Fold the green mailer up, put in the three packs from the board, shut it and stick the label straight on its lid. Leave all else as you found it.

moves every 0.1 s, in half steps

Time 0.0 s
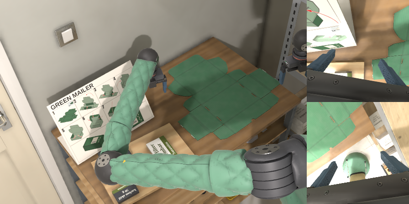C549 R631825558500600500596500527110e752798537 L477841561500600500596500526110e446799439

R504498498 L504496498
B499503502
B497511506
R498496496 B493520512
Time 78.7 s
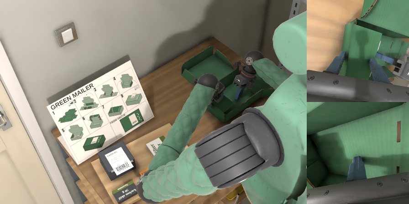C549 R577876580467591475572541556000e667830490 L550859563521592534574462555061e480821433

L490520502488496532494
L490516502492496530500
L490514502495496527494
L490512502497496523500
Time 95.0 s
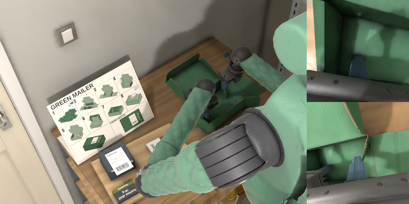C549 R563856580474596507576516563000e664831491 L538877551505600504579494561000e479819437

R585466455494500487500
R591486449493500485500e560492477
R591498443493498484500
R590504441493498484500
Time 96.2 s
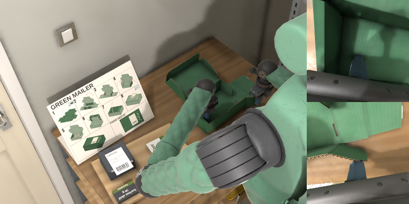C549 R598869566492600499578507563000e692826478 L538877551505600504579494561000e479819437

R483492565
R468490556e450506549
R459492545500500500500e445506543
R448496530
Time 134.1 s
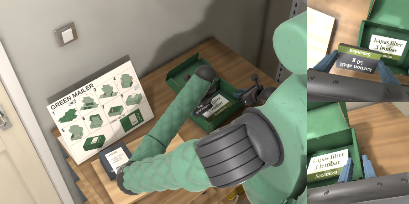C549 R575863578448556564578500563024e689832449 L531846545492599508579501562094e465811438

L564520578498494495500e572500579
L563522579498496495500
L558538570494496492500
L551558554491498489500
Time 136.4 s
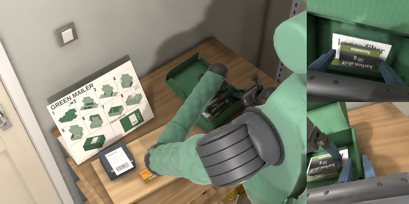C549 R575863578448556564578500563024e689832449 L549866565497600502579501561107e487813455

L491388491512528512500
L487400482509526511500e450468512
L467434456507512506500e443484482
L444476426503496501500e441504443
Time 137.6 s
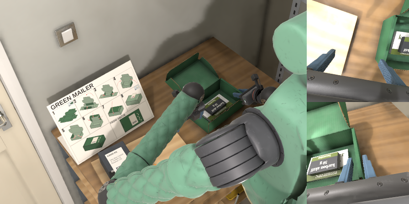C549 R575863578448556564578500563024e689832449 L514850523492599509583502556110e449808416

L432498414500504500500e442470412
L431500411500504500500
L432500414498504501500
L430500413498506501500
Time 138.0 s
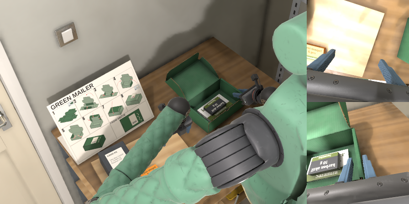C549 R575863578448556564578500563024e689832449 L499851504492599509585502553110e437801396

L430498413
L431500413498504501500
L432500414498504501500e453436412
L435500415500506500500e456430413
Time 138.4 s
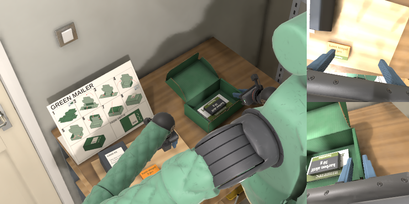C549 R575863578448556564578500563024e689832449 L484851486492599509587502550110e427790376

L432500414e459424411
L439500420500504500500
L462498451
L490496483
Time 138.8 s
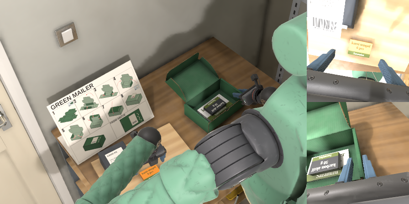C549 R575863577448556564578500563024e689831449 L473851473492599510588502548110e419775359

L503496501
hold
hold
hold
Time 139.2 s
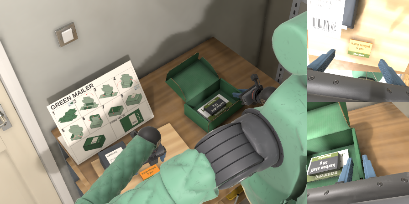C549 R575863578448556564578500563024e689831449 L473851473492599510588502548110e419775359

L504498498
L506498499
hold
hold
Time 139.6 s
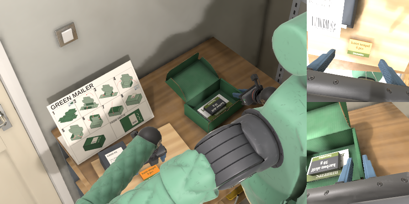C549 R575863578448556564578500563024e689831449 L474851473492599510588502548110e420775359

hold
L502526508490496493500
L500556515483492486500
L502574514486494489500
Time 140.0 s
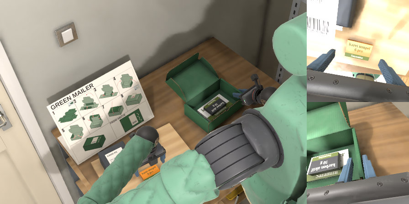C549 R575863578448556564578500563024e689832449 L474859476498600502586501551110e421779362

L501574506493498494500
L504560500
L503538497
L503518497
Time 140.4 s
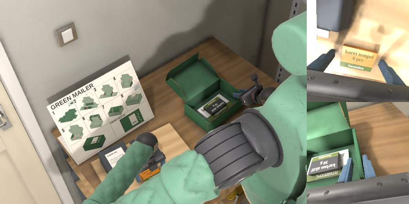C549 R575863578448556564578500563024e689831449 L474870476500600500586500551110e425785364

hold
L503498501
L503496501500500500463
hold
hold
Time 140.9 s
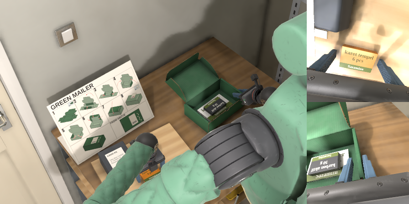C549 R575863578448556564578500563024e689831449 L474871476500600500586500551093e425785364

hold
hold
hold
L502498499
L502498499500500500494
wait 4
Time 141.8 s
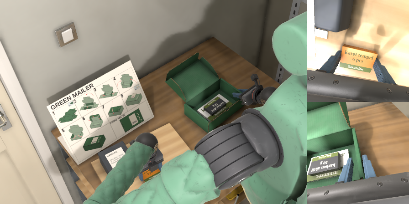C549 R575863578448556564578500563024e689831449 L474871476500600500586500551078e425785364

L502454499503500503500
L505414502507498506500
L516410521508498507500e485484516
L529430544508496507500
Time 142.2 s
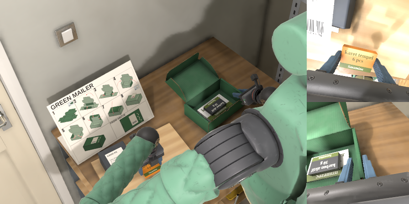C549 R575863578448556564578500563024e689831449 L475858477497600504586501552078e422781364

L542448569508496507500
L552460580508494507500
L560474583
L566488577503496501500
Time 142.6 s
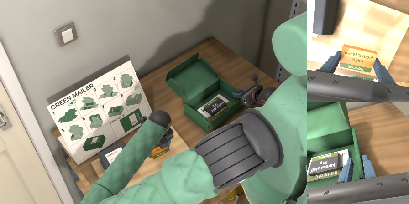C549 R575863578448556564578500563024e689832449 L485850493492599508584502555078e427791379

L572494575503496501500e542552593
L573496574503496501500e544548596
L572496575e548542595
L572498575500496500500e553540592
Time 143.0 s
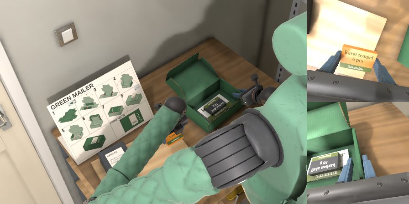C549 R575863578448556564578500563024e689832449 L499850509492599509582502557078e437801398

L572496577e557536595
L572498575502496499500e555532591
L572496575e557526591
L572498575502498499500e561522591
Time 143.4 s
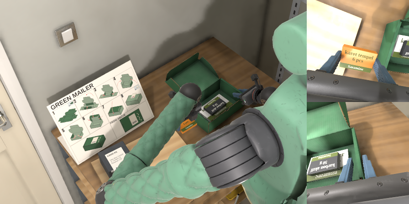C549 R575864578448556564578500563024e689832449 L515850526492599509581501559078e449808417

L570496576500498500500e562516588
L569496574500496500500e564512587
L567498575499496498500e565508585
L564500578498496496500e565506585
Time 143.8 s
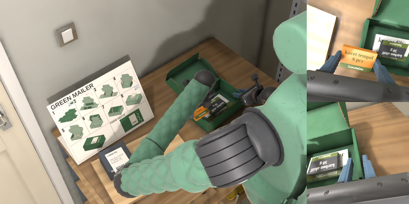C549 R575863578448556564578500563024e689831449 L530850542492599508579501561078e462811435

L563502581498494496500e570502585
L559504576498494496500e569498578
L557510571495496494500e568494572
R498496496 L555526563494496492500e567496564
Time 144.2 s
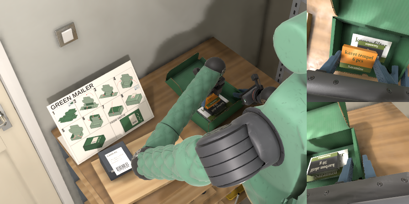C549 R575863578448556564578500563024e689832449 L543852559495600504577501564078e477811451

L540554543494498492500
L526574523495500494500
L510564507
L502540499499500498514
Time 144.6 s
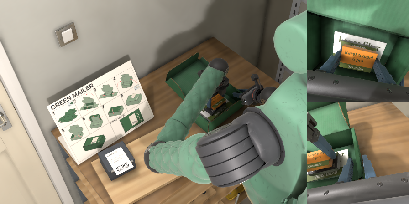C549 R575863578448556564578500563024e689832449 L550865566499600500576501565078e487812456

L498516496
L498504496
hold
hold
hold
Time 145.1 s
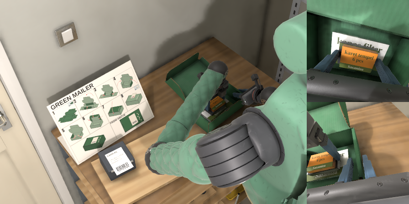C549 R575863578448556564578500563024e689832449 L549868566500600500576501565092e487813456

hold
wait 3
L498498495
L496498495
hold
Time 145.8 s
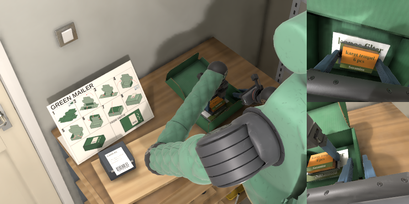C549 R575863578448556564578500563024e689832449 L549868566500600500576500565092e487813455

L499496498
hold
L499490498
L499454498
R499494498502500499500 L497416499500502500460e485480520
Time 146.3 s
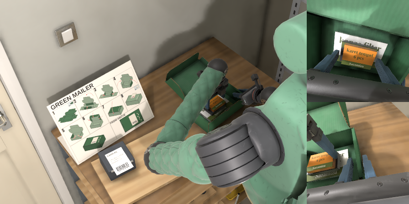C549 R575863578448556564578500563024e689832449 L549862566500600500576500565092e486812456

L492412506502508499460e479472527
R500496496 L482428515501518497460
L474446525498526496460
L468454532498532495460
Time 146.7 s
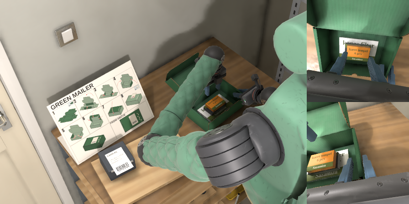C549 R575863578448556565578500563024e689832449 L546849569501600500583499555052e481806461

L467460535499536494460
L466462535500536496460
L465462534500536496478
L465458534499538494500
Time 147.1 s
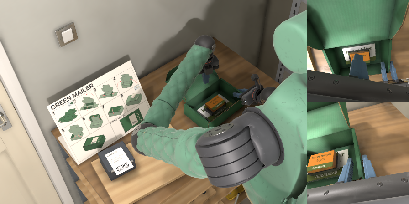C549 R575863578448556565578500563024e689832448 L538841578505600498596495528000e476798467

L465460534499538494500
L467460533500536496500
L465460534500536496500
L464462536500536496500
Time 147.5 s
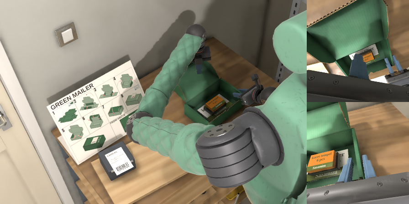C549 R575863578448556565578500563024e689832448 L531833586508600496600492501000e472790473

L455468547499536494500
L447474557499536494500e501442550
L440478565500536496500
L439482568502536495500
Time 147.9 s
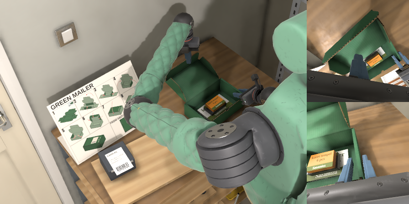C549 R575863578448556565578500563024e689832448 L520828599511599492596488475000e471779482

L440490565502534495500
R499496498500500500485 L442502562500536496500
R502496499500498500500 L455526547500536496500
R504496500500496500500 L467548533500536496500
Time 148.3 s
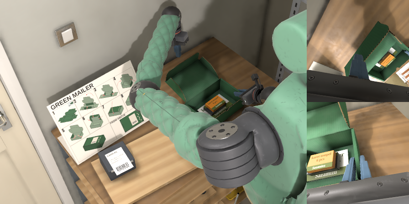C549 R576863578447556564577500564010e690832449 L509832612513599489585483450000e477769492

R504496500500496500500 L484572514502536495500
R500496500500498500497 L501586497503536497500
L507596486501536497500
L507590486500534496500
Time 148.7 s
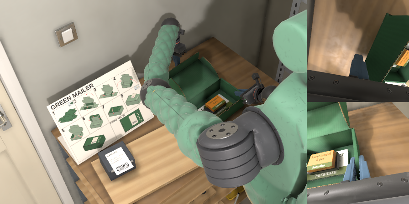C549 R576863578446556563576500565009e692831451 L508851612513598485568480430000e486770496

L504556489501522497500
hold
hold
hold
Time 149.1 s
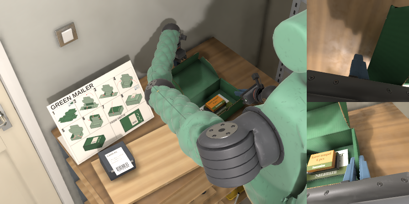C549 R576863578446556563576500565009e692831451 L509856612512598485564480425000e490772496

L500496496
R501498497
L507498490
L516500482
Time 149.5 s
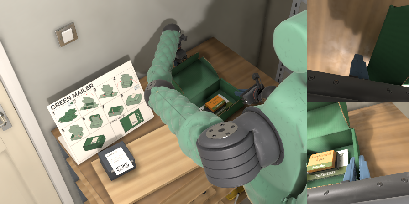C549 R576863578446556563576500565009e692831451 L510856611512598485564480425000e490772496

L517494479e503500501
L511478482499500498500
L510456482496500495500
L520438476492500493500
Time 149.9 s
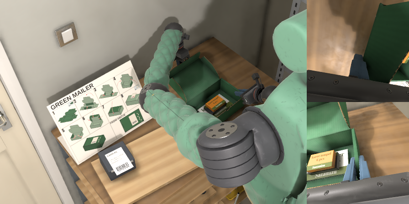C549 R576863578446556563576500565009e692830451 L513851607514598483563478426000e485773493

L529426467490500492500
L536422455485498487500
L543428450484500483500
L536448455485500487500
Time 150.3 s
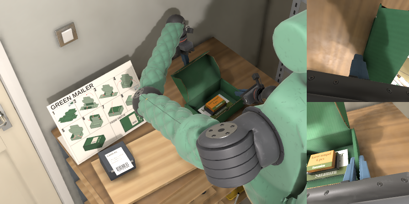C549 R576863578446556563576500565009e692830451 L520836599522594474561466429000e479774490

L534460458486500489500e503500501
L532464459489500490500
L535470456488500488520
L541482450485500487500e508514494
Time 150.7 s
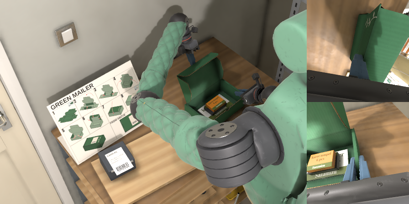C549 R576863578446556563576500565009e692830451 L527829590529589466558455432000e477777487

L544504447486500489540e507516492
L541526450492500493539e508524488
L535544456493500494540
L526556466492500493525
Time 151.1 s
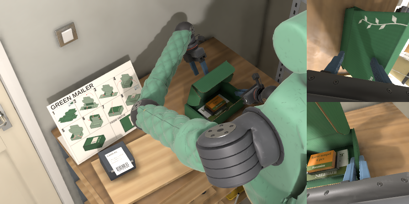C549 R576863578446556563576500565009e692830451 L536836581534585460555447436070e477783483

L519562474490500492523
L512558483490500492500
L508544488492500493500
L504524489495500494500
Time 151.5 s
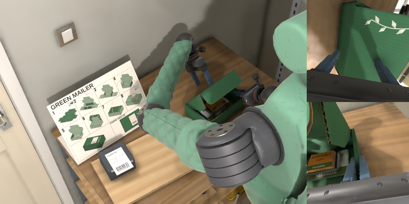C549 R576863578446556563576500565009e692830451 L538848578539580454552439440089e483788482

L503506492
hold
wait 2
R499496498502500499513
hold
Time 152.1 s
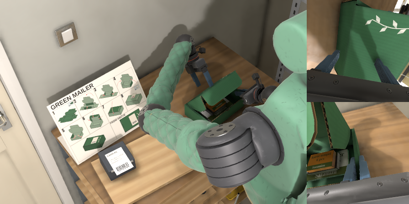C549 R576863578446556563576500565009e692830451 L538848577540579453551439440089e483788481

R499494498
R502488495499502498500
R514464478495510498500
R528436465488520499478 L502498495
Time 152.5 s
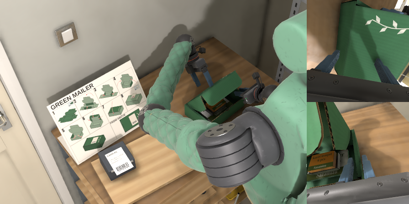C549 R577860577449557564578500563022e691831448 L538848578540579453551439440089e483788481

R539426469487526500500 L508506488499500498500
R543424483486530498500 L511514482497500497500
R533432476486530498500 L513520481497500497500
R514442463486528498500 L510518484
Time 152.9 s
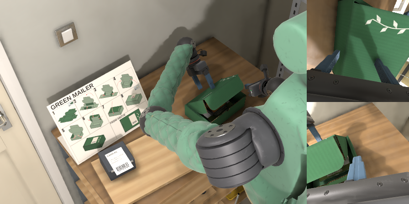C549 R585845572462564566589505546000e683834438 L540851575541577452550437441089e484790480

R477464449490520498500 L508514488503500503500
R443486443 L505506491508500507500
R424496436 L502500495507500506500
R423498436 L500498496
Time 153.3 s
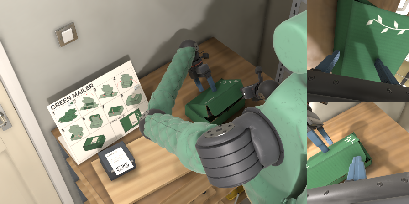C549 R576841560468568566592506538000e669837428 L542853573539580454552440439089e484792478

R425498437
R428500443
R447508476
R468516506
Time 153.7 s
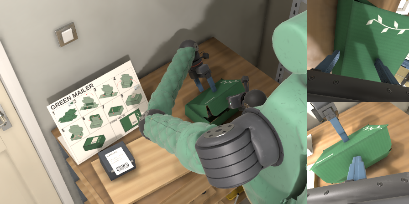C549 R562842551469568567593506537000e657838420 L542853573539580455552440439089e484792478

R482514515
R491508509
R493508508 L501498497503500501500
R493510508 L500500496503500503500
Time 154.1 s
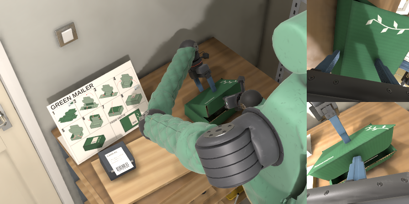C549 R559845553468568567592506538000e655839422 L542854574538581455552441439089e483792478

R494508505 L500500496503500503500
R496506502 L502500495504500505500
R499510498 L504502494508500507500
R502518495 L503506492510500508500
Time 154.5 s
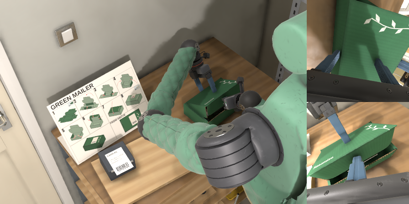C549 R559847554468568566592506538000e655839422 L542854574536583458554445437089e482792478

R502524495 L503508492514500511500
R504526494 L503508492515500513500
R504524494 L506508493514500511500e489498494
R503520497 L504508494513500509500
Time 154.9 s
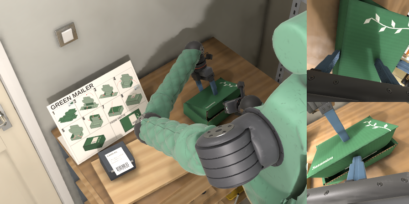C549 R560852552468568567592506538000e657838420 L542855573528590466558456432090e479793475

R501512497
L502502495
hold
hold
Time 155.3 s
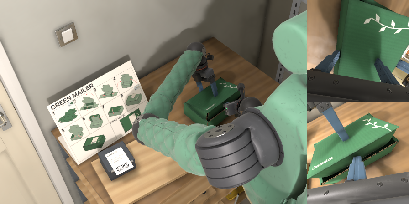C549 R560854552468568566592506538000e657838419 L542856573526592469559460430090e478793474

R507494490 L502502495501498502500
R519488485 L502504495504498505500
R549478491 L502506495508500507500
R574472503498500501500 L502508495510500508500
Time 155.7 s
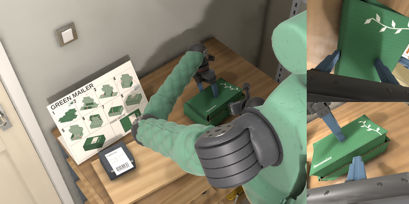C549 R567852551468568566592506538000e661837417 L543857572522594473561465429089e477793474

R578474526491502504500 L502512495511500510500
R568480544483502506500 L502514495510500508500
R561484560474504505500 L501514497510500507500
R552488566472504506500e521506603 L499512498506500504500
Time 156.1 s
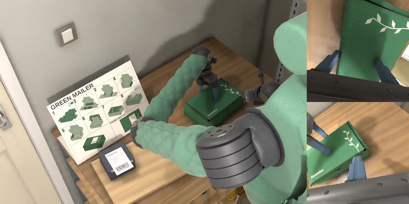C549 R582848561467575557593516534000e672836428 L543860572517597480563474427089e476794472

R551488569470504507500e517502604 L499508498
R553488568470504507540e506500600 L498506496
R547488575472506502540e493502604 L498504496
R537496576477508497540e482502605 L498504496
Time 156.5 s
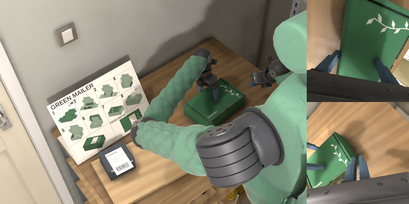C549 R592847577466584542593525526019e674837448 L543862572517597480563474427089e476795471

R531496583480510494540
R529498583481512491520 L498500496501500502500
R530500585482512489500
R529500579482510490500
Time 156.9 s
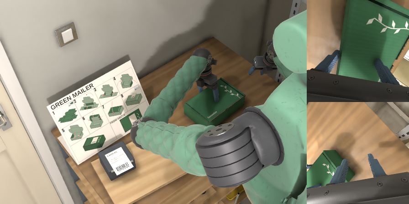C549 R599847595474591531596522515050e670836469 L543862572517597480563474427090e476795471

R517496547489506494500
R507494516
hold
hold
